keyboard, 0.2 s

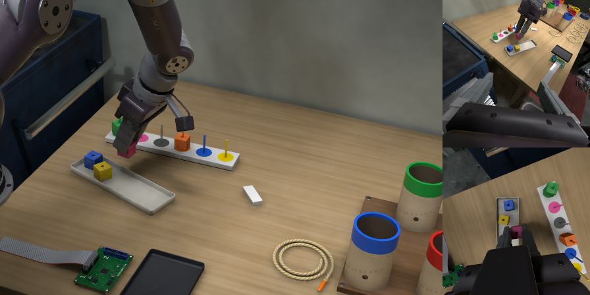R -134 703 1115, -36 92 19, 47 0 88, 24. L -455 606 1034, 78 60 18, 24 -2 -97, 94. Camera 782, 3 54 84, 100 -6 0

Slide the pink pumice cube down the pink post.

R> d4 r11 w31 e7 x5
